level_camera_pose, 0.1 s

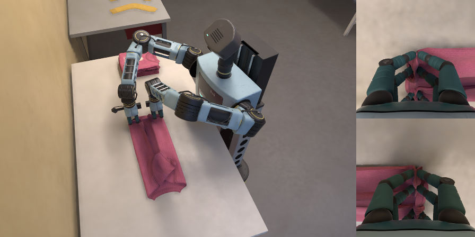R -241 1042 810, 0 100 0, -29 0 96, 2, tips 19 -10 129, 19 9 128, -19 9 128, -19 -9 129. L -119 1042 847, 0 100 0, 29 0 -96, 1, tips 19 11 128, 19 -6 128, -19 -10 129, -19 8 128. Base. Camera 1057, 0 78 62, 100 0 0
R440760453500600500471500596002t500500500i500500500m500500500r500500500 L470761462500600500529500404001t500500500i500500500m500500500r500500500 B500500500

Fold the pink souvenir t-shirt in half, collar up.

R440761452500600500471500596000t500520489i500470481m500470481r500529481 L470761461500600500529500404000t500481490i500529480m500532479r500471481
